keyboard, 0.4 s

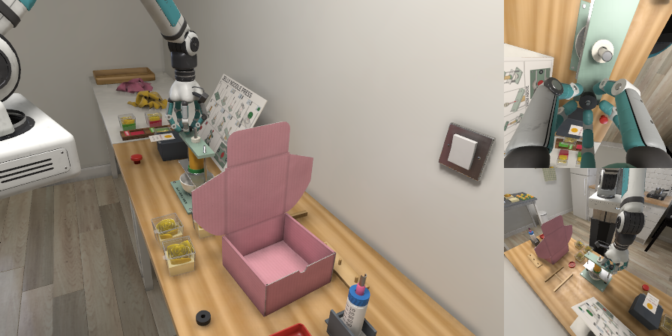R -191 402 1045, -1 100 0, -97 -1 23, 38, tips 0 -27 146, 26 -8 146, 16 22 146, -16 21 146, -26 -8 146. Base. Camera 606, 1 46 89, 100 -3 0

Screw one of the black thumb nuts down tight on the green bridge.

> q45 x1
